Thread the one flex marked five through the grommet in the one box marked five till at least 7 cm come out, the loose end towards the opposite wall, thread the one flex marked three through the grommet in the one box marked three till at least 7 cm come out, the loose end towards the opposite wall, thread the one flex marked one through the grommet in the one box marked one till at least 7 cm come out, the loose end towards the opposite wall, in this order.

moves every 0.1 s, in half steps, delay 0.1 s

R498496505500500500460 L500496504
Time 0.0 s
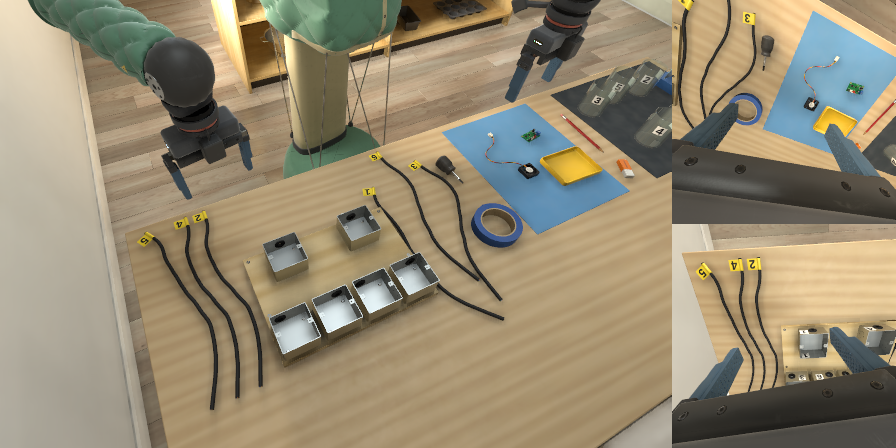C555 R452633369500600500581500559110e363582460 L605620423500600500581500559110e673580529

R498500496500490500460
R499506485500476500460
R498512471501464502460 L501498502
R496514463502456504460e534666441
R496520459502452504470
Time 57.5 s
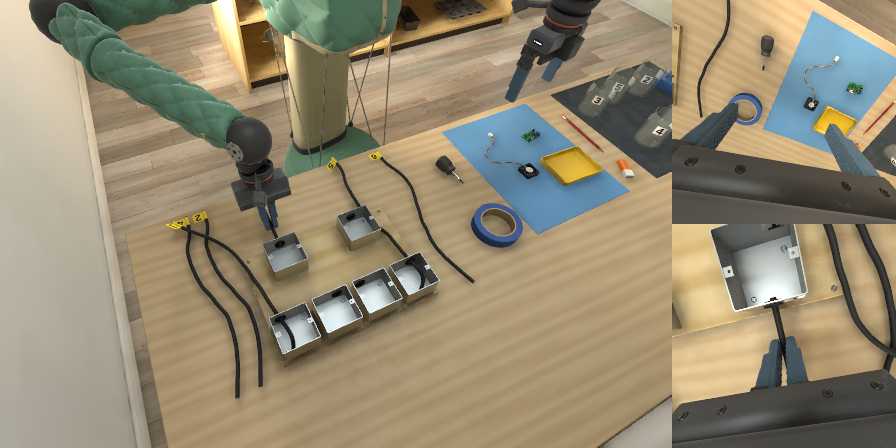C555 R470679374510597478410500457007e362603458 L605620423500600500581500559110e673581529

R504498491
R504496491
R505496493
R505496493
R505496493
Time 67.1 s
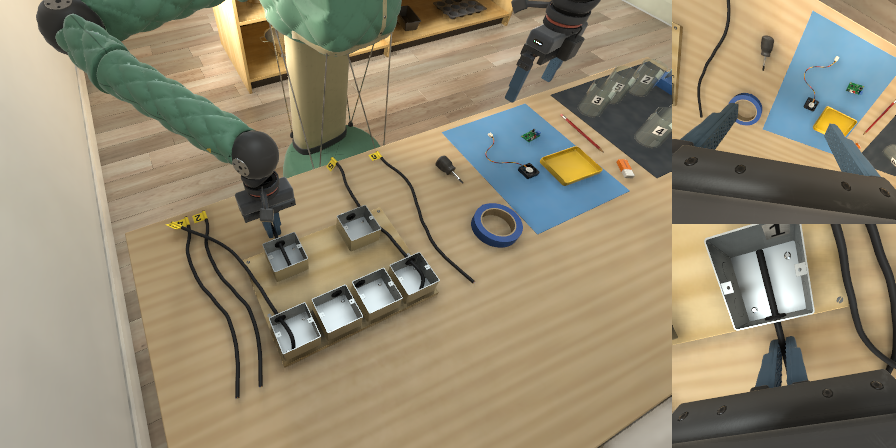C555 R472681371506599487410500456007e367605453 L605620423500600500581500559110e673580529

R507500492487500493500
R506502490481500490500
R507502487476500488500 L501498502
R507500487475500486500
R508500489476500488500
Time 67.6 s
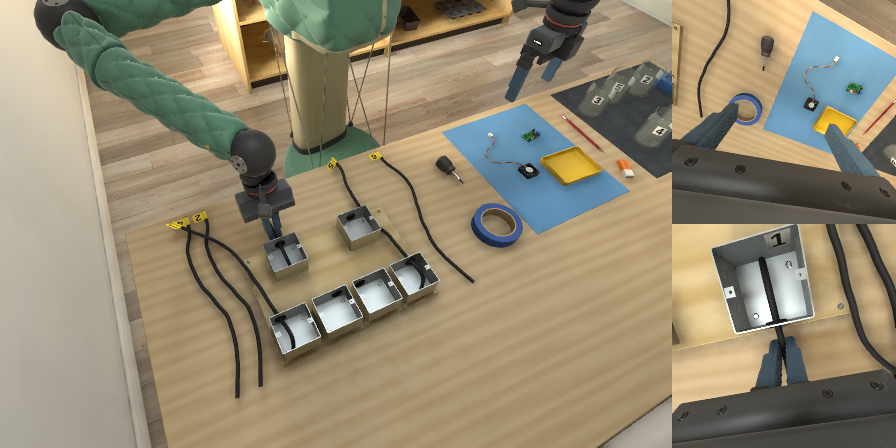C555 R472682369512596476410500456007e365605455 L605620423500600500581500559110e673580529

R508498489478500489500
R507494492485498492500
L502498504
hold
hold
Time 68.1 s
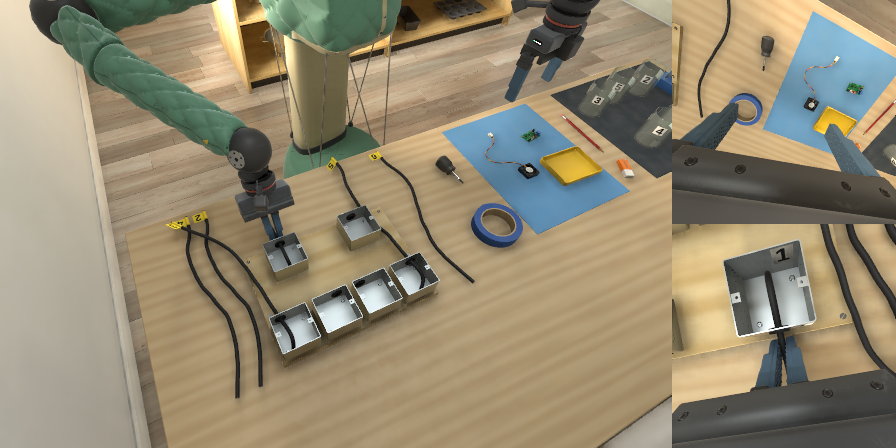C555 R474683367519591463411500455007e362603459 L605620423500600500581500559110e673580529

hold
R502494499 L499496503
R499496503500500500500
hold
hold
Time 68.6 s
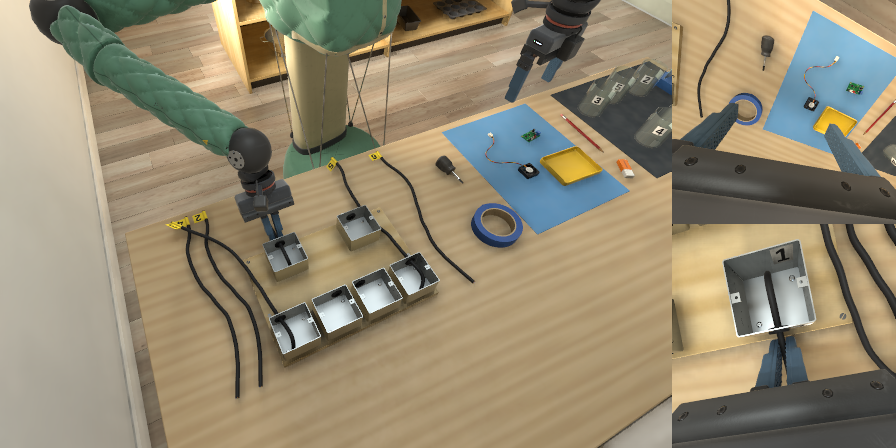C555 R473683367519591463411500455007e362603459 L605620423500600500581500559110e673580529

hold
R501496502500500500519 L500496504
hold
hold
hold
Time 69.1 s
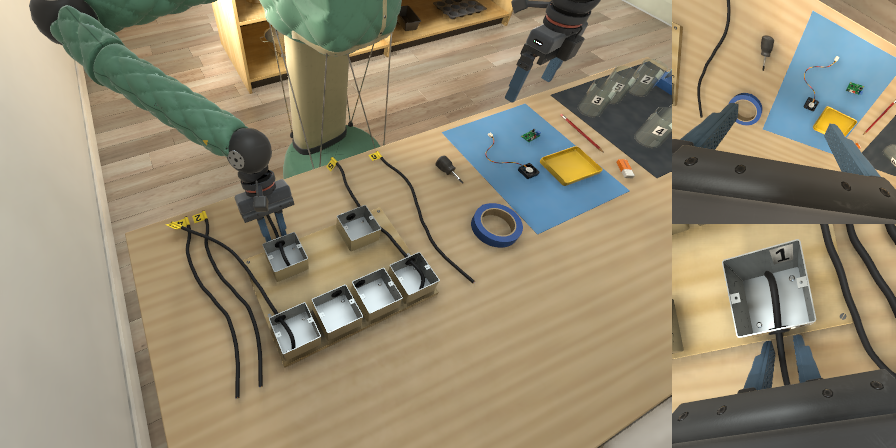C555 R474683367519591463411500455026e362603459 L605620423500600500581500559110e673580529

hold
hold
hold
R500476504497500499514
R498454505
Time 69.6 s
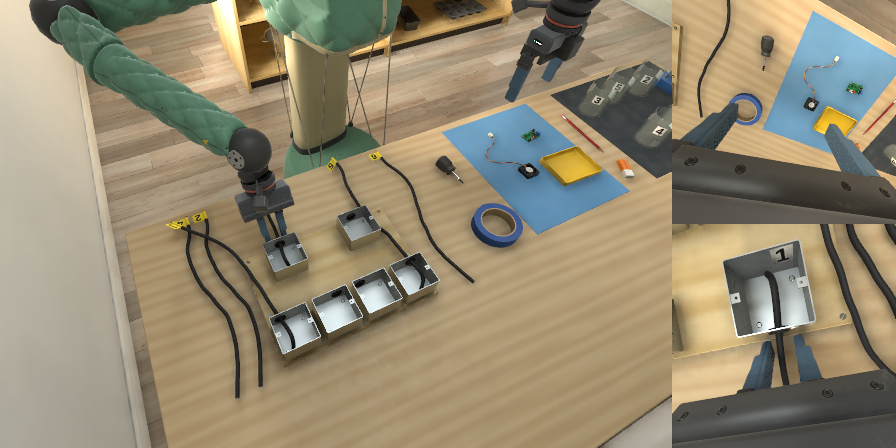C555 R474683367519591463411500455026e362603459 L605620423500600500581500559110e673580529

R499428507
R505412504497500499500
R516406491495502498500
R527410479492502498500
R538416469490500494500
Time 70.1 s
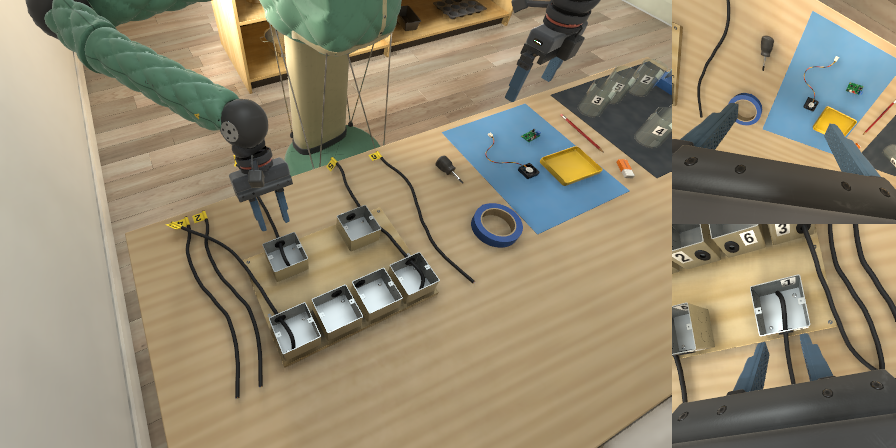C555 R475664367520589460410500456040e360602461 L605619423500600500581500559110e673580529

R541420462488500495500
R543422461488500495500
R540426465488500495500
R531440474491500496500
R522456481494500497500
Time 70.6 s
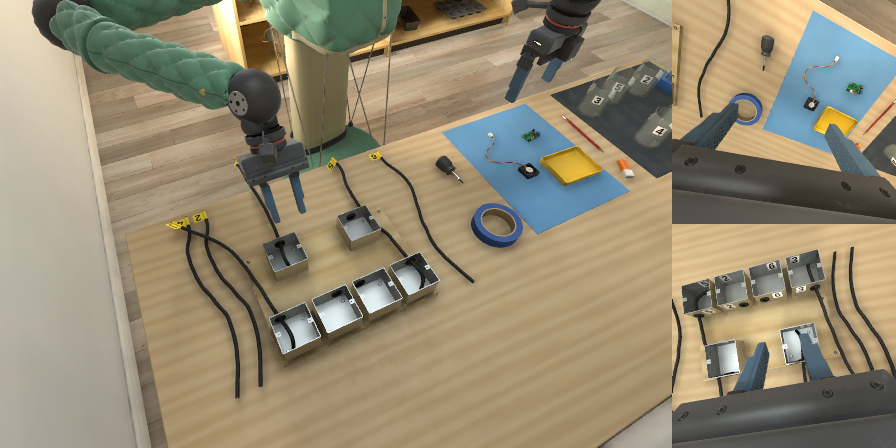C555 R485644357524584452410500456040e366603454 L605620423500600500581500559110e673580529

R513476491
R504488498497500499500
hold
R500496504
hold
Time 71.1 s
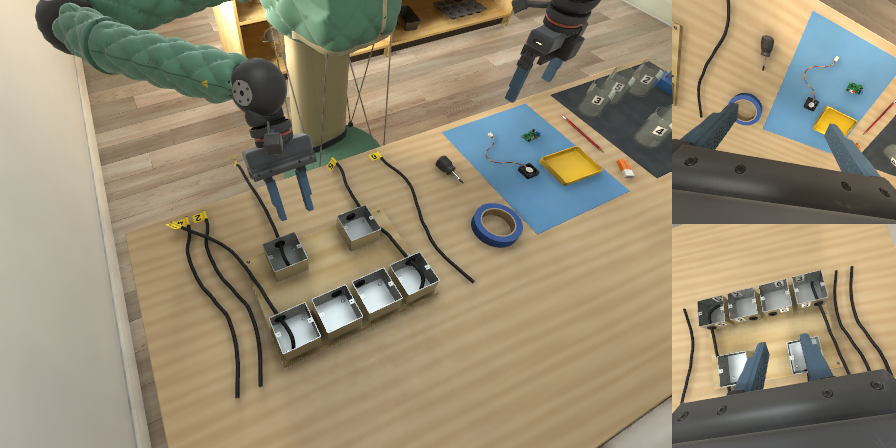C555 R488638354525582449410500456040e368603451 L605620423500600500581500559110e673580529

hold
hold
hold
R499496503
hold
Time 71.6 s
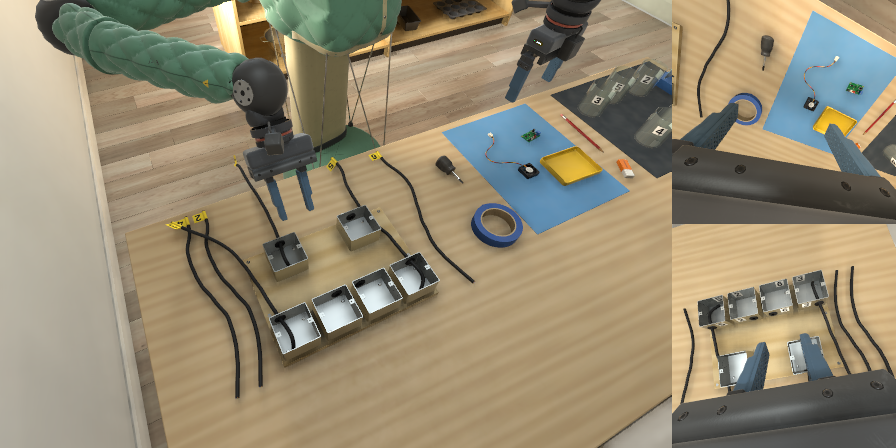C555 R488639354525582449410500456040e368603451 L605620423500600500581500559110e673580529

hold
hold
hold
hold
hold
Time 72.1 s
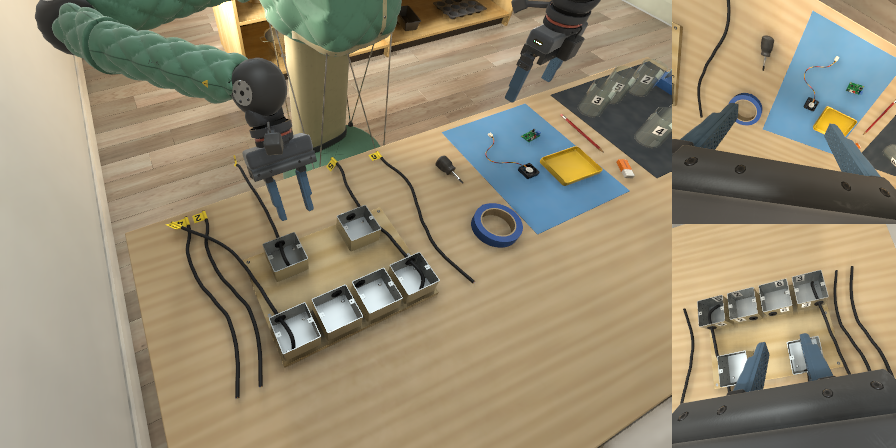C555 R488639354525582449410500456040e368603451 L605620423500600500581500559110e673580529

done
